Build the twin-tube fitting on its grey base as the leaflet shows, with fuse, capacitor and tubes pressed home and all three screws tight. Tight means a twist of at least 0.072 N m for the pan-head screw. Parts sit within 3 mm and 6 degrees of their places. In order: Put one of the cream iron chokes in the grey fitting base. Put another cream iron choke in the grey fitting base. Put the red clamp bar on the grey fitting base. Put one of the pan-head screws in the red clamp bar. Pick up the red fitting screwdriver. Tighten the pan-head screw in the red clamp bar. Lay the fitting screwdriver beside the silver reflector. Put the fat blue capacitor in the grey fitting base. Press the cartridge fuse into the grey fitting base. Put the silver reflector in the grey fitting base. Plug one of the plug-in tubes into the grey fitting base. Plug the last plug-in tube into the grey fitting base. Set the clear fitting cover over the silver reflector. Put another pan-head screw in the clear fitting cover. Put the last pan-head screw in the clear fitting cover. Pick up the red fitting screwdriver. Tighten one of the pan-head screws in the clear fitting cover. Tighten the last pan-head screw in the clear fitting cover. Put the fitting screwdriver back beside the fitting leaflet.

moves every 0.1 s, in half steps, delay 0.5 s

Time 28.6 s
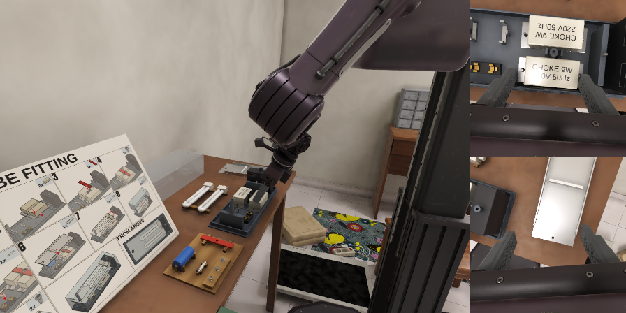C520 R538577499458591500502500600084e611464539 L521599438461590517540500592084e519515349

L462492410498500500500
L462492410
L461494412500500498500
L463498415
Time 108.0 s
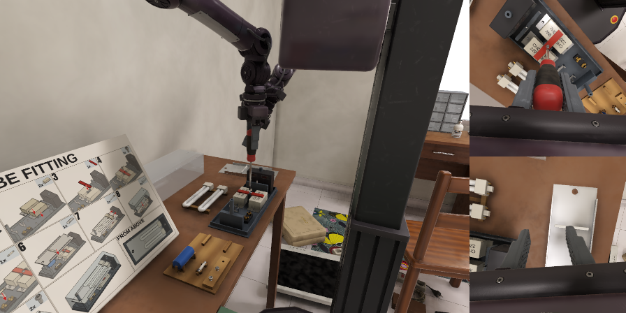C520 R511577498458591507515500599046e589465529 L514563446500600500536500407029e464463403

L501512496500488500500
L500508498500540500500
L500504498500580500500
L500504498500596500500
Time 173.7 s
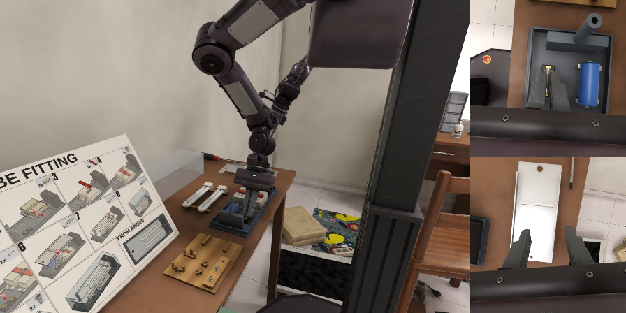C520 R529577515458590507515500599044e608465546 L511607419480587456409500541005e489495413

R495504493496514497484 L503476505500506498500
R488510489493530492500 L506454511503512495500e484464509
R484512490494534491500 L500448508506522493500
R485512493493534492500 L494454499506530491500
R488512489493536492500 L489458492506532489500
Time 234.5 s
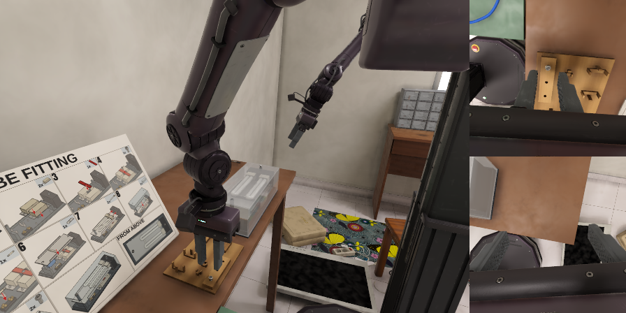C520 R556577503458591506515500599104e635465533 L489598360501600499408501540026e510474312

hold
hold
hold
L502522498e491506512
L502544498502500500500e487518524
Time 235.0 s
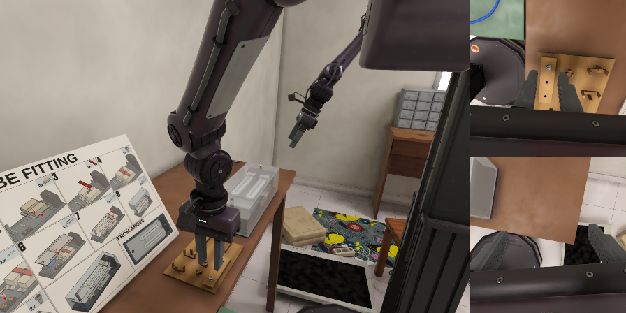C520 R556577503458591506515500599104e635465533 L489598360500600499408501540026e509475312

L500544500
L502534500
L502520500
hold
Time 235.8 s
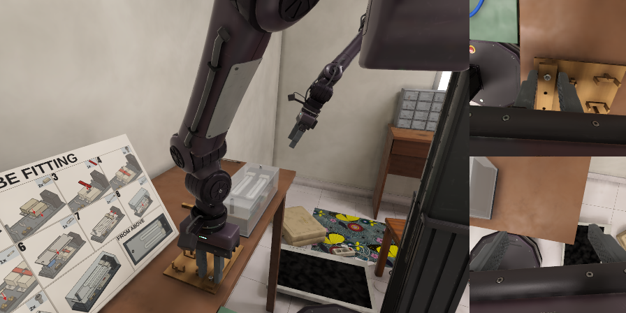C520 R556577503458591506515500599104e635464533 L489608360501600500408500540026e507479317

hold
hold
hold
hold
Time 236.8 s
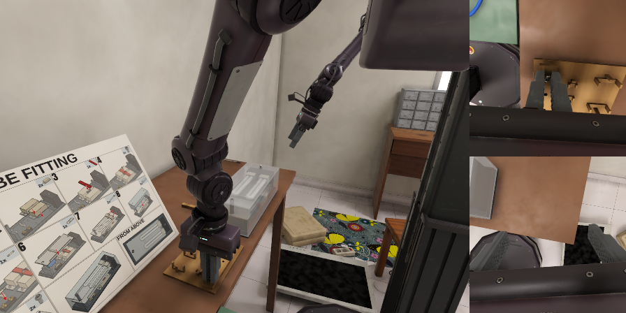C520 R556577503458591506515500599104e635464533 L489608360500600500408500540008e507479317

L508450540
L515452566
L518456588e469500542
L521462594e464506556
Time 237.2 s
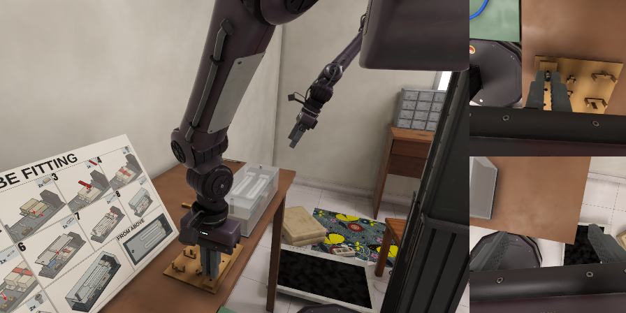C520 R556577503458591506515500599104e635464533 L489604360500600500408500540008e508477315

L521466596e465508562
L521466596
L521466596
L521470594
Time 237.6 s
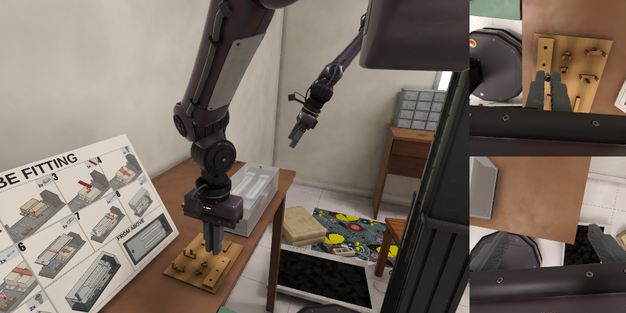C520 R556577503458591506515500599104e635465533 L491593372499600500408499540008e505475318

L519478586
L515496564
L511512543e492512549
L506512520e496508528
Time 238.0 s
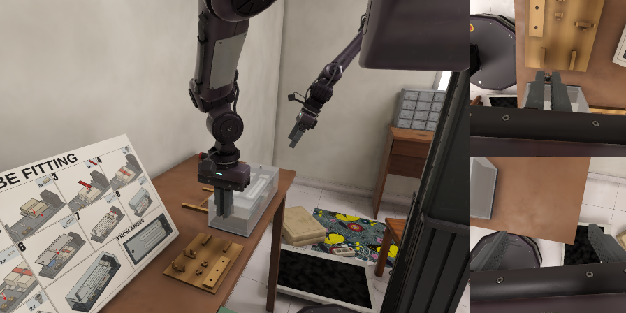C520 R556577503458591506515500599104e635464533 L496585393499600500408500540008e498477332

L502504502e498500508
hold
hold
hold
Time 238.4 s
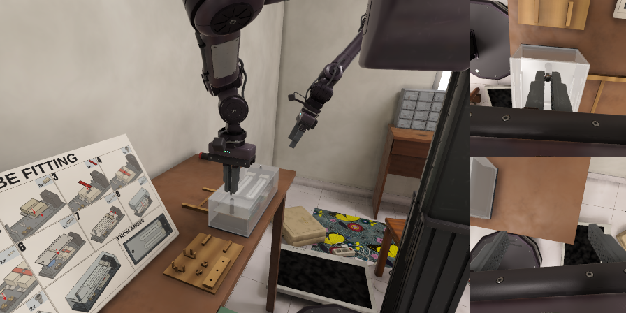C520 R556577503458591506515500599104e635464533 L499582411500600500408500540008e495480346

hold
hold
L501500496
hold
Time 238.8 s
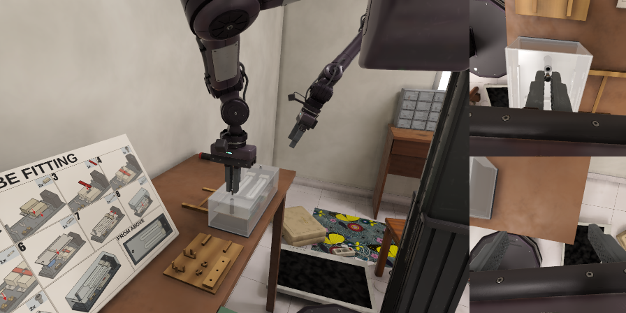C520 R556577503458591506515500599104e635464533 L500584412500600500408500540008e495480346

L501498496
hold
hold
L500508498500500498500
L500514498
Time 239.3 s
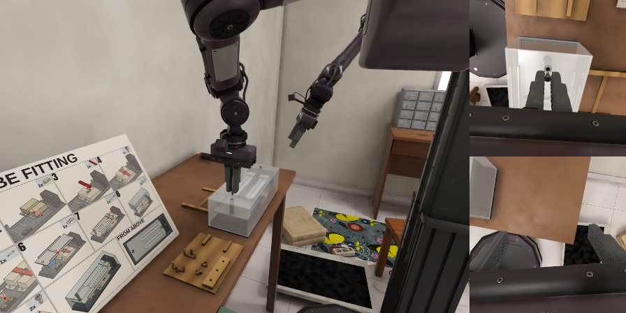C520 R556577503458591506515500599104e635464533 L500584412500600500408500540008e495480346

L500516498
L500514498
hold
hold
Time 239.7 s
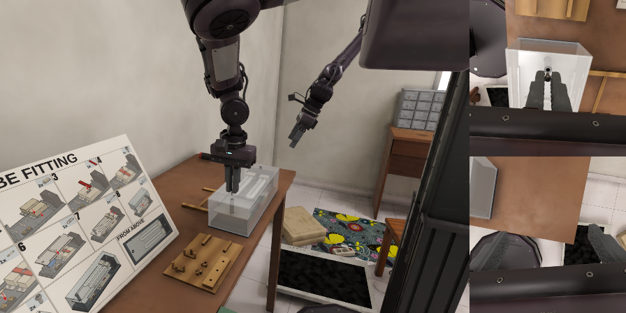C520 R556577503458591506515500599104e635464533 L499584412500600500408500540008e495479346

hold
L500502498
L500504498
hold
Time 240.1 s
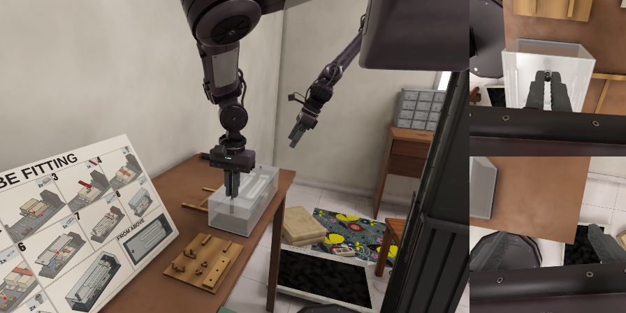C520 R556577503458591506515500599104e635464533 L499587412501600500408501540008e495481347

hold
hold
L502502498
L502506498500508500500
L500504498502544500500
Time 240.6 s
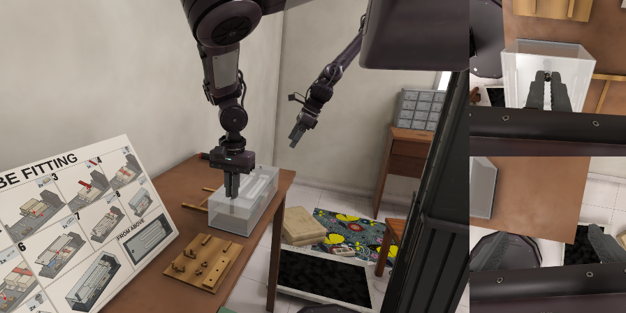C520 R556577503458591506515500599104e635464533 L499588412501600500408501540008e495482347

L502502498502582500500
L502502498500598500500e490476520
L502502498500602500500
L502502498500602500500
L502502498500602500500
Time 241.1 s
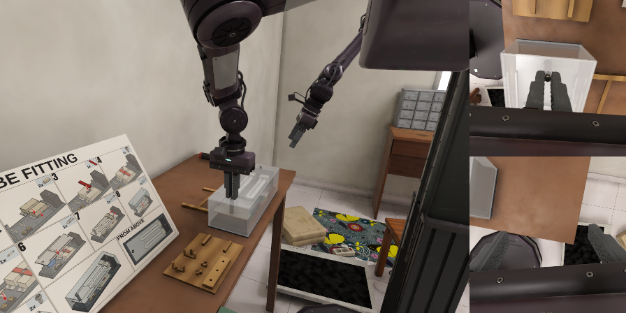C520 R556577503458591506515500599104e635464533 L499588412501600500411501546008e495481348

L503502496500602500500e491472523
L503502496502596500500
L503502496500560500500
hold
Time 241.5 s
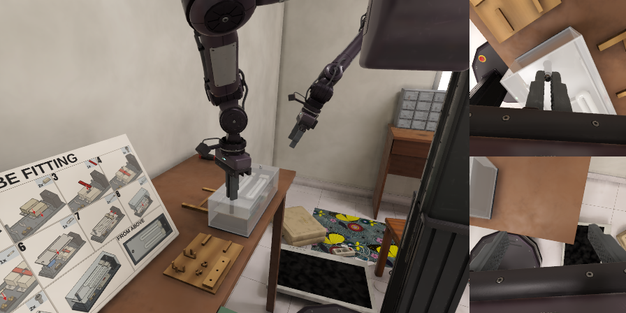C520 R556577503458591506515500599104e635464533 L499588412500600500458500591008e493477351

hold
hold
L503502496500500500515
L502502498500500498510
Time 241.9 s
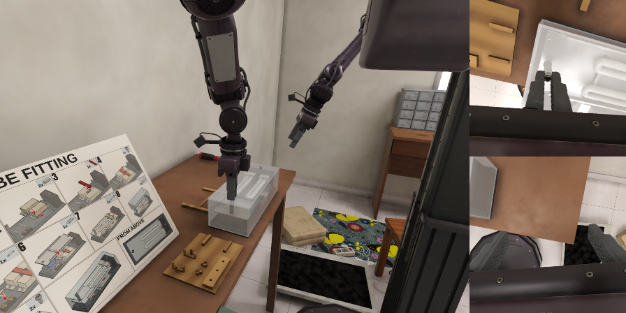C520 R556577503458591506515500599104e635465533 L499589412500600500537500593008e492471355

hold
L500502498500498500500
hold
hold
hold
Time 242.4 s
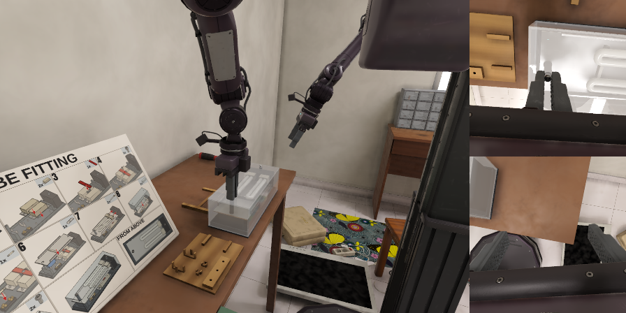C520 R556577503458591506515500599104e635465533 L499589412500600499541501591008e492471356

L503498496
hold
hold
hold
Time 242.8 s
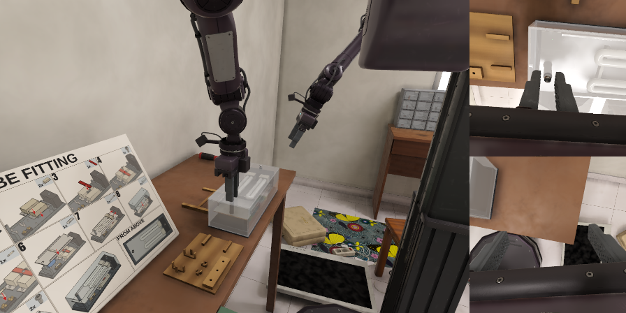C520 R556577503458591506515500599104e635464533 L499589412500600499540501591018e492471356

R476508519502504500460 L499478484503502505500
R448516542502508502460 L499458465507506508500
R431522555502510502460 L498462440512512513500e514482403
R424524562502512502500 L498474422514516519500e531496370
R421524563502514502500 L498480412515516524500e556508350
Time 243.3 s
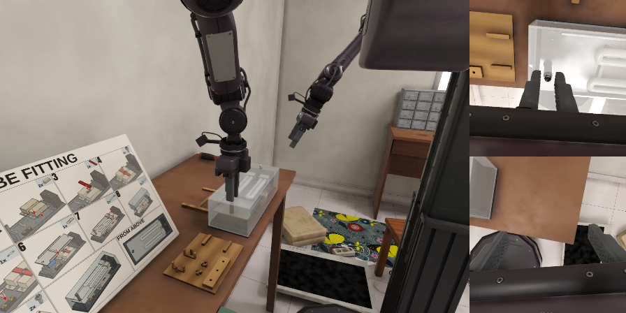C520 R556577503458591506515500599104e635464533 L499589412500600499540501592018e492471356

R423524564502514502460 L498482410515516524500e578506351
R422524568502512502473 L498484412515516526500e599500357
R422524568501512504500e429526497 L499486418513516525500e612492374
R424526568501514504500 L498488424512514523500e606484404
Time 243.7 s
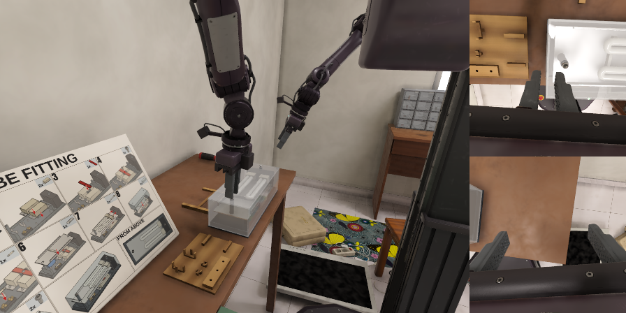C520 R544581514458590509521500598097e629468534 L499582403493600506546498589018e493467343

R424524568503512505500 L497490436508512518500
R430524563502512502500 L497494465506508511500
R440520551502510502500
R467510530 L502500500
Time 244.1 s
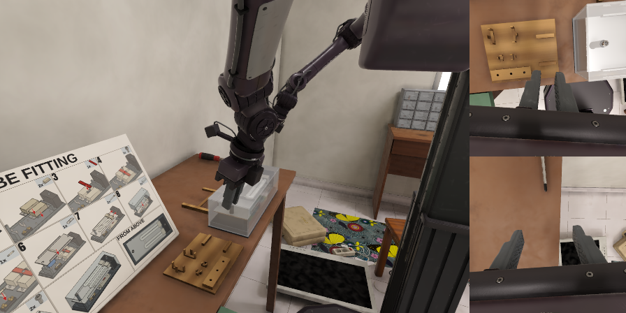C520 R524588530457589515532500595054e611476535 L498578381474594521558498581018e516467304

R492502509
R504496501
hold
hold
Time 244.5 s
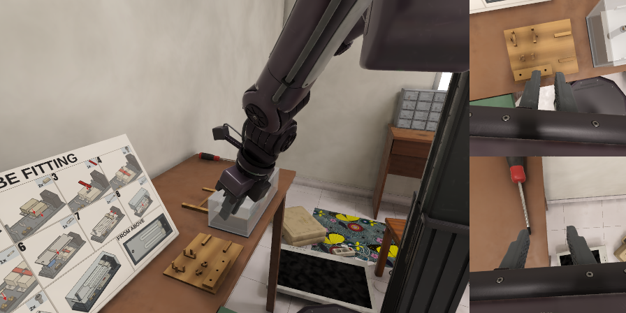C520 R509593544456588519541500591048e597483532 L497576373467591526563500578018e528464294

hold
hold
hold
hold
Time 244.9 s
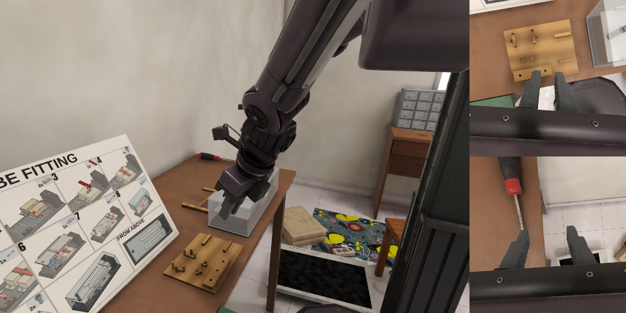C520 R508593545456588520541500591048e596483531 L497576373467591526563500578018e528464294

hold
B500500501
L502500500 B503496511
B508490528
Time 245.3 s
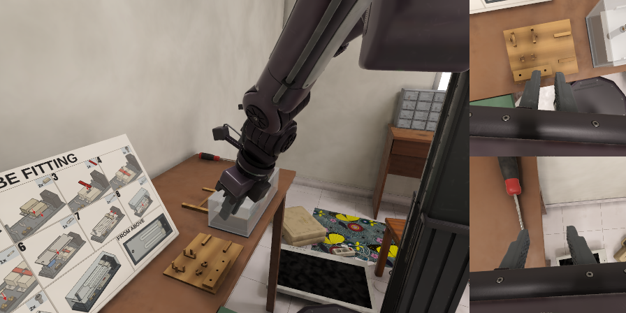C520 R507594545456588520541500591048e596483531 L497576373467591526563500578018e528464294

B513485542
B514484544
B512487535
B506494518
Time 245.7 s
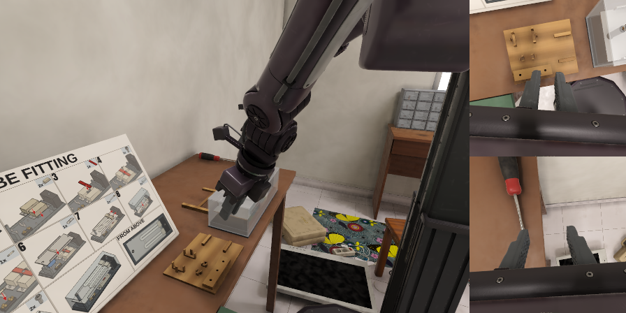C520 R506593545456588520540500592048e595483532 L498576372467591526562500578018e529464294

hold
hold
hold
hold
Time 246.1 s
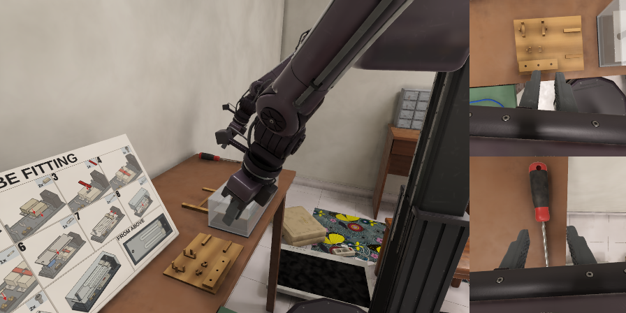C520 R486594540454588514528500596048e576483537 L499577368464591522552500585018e540464294

hold
hold
hold
hold
